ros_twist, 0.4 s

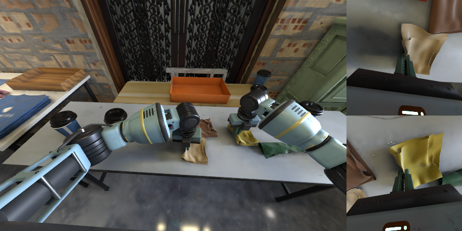R 582 -296 31, -1 -5 -100, 2 -100 5, 5. L 489 -41 31, 1 -7 -100, -8 -99 7, 3. Base. Head 3 45. Camera 213 4 513, 70 4 -71, 5 -100 0

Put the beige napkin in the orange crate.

right_twist: {linear: {x: 0.000, y: -0.012, z: 0.071}, angular: {x: 0.00, y: 0.00, z: 0.00}}
right_gripper: {position: 0.000}
left_twist: {linear: {x: -0.002, y: -0.013, z: 0.068}, angular: {x: 0.00, y: 0.00, z: 0.00}}
left_gripper: {position: 0.005}
cmd_vel: {linear: {x: 0.000, y: 0.000}, angular: {z: 0.000}}
head: {pan: 0.00, tilt: 0.00}
